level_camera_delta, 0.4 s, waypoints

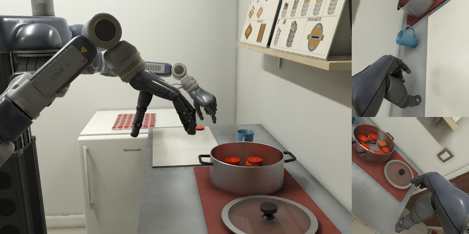R -35 218 739, 0 100 0, 98 0 22, 96, tips 15 -12 123, 21 106 124, 4 106 125, -13 107 122, -28 104 102. L 126 392 1469, 26 94 22, -64 0 77, 39, tips 15 -10 125, 15 -84 125, 6 -44 74, -10 -40 66, -21 -39 59. Base. Camera 490, -1 25 97, 100 2 0

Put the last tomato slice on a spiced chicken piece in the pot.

R500500501t500500500 L469526656501514501501t500500500i500500500m500500499r500500500l500500499 B500500500
